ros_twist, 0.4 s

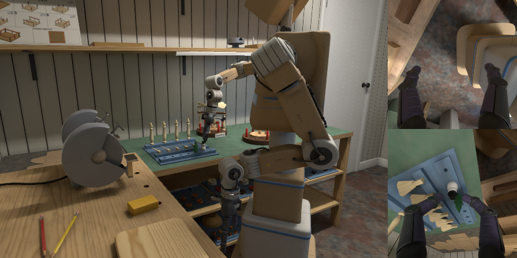R 411 -225 874, 19 9 -98, -43 90 0, 36, tips 0 -27 146, 0 26 147. L 130 290 705, 0 0 -100, 0 -100 0, 126, tips 0 75 146, 0 -74 147. Base. Camera -61 1033 1263, 38 -89 -24, -92 -39 -1

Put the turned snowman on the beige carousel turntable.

right_twist: {linear: {x: 0.011, y: 0.003, z: -0.061}, angular: {x: -0.02, y: 0.00, z: 0.00}}
right_gripper: {position: 0.026}
right_thumb: {thumb_x: 0.000, thumb_y: 0.010, thumb_z: -0.003}
right_index: {index_x: 0.000, index_y: -0.011, index_z: -0.003}
left_twist: {linear: {x: 0.000, y: 0.000, z: 0.000}, angular: {x: 0.00, y: 0.00, z: 0.00}}
left_gripper: {position: 0.126}
left_thumb: {thumb_x: 0.000, thumb_y: 0.000, thumb_z: 0.000}
left_index: {index_x: 0.000, index_y: 0.000, index_z: 0.000}
cmd_vel: {linear: {x: 0.000, y: 0.000}, angular: {z: 0.000}}
